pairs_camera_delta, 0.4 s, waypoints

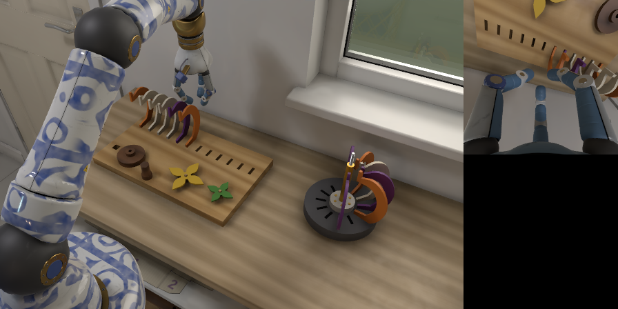R -86 -146 1086, 4 73 68, -73 -44 53, 25, tips 0 -21 146, 17 10 146, -18 10 147. Base. Camera 816, -2 -73 -68

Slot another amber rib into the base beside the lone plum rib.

position x=-32 y=-4 z=+29 rotation rx=+0.2 ry=-8.4 rz=-7.2 grip=-1 thumb thumb_x=+0 thumb_y=+0 thumb_z=+0 index index_x=+0 index_y=+0 index_z=+0 middle middle_x=+1 middle_y=+0 middle_z=+0 | base forward=+0 left=+1 turn_left=+0.0
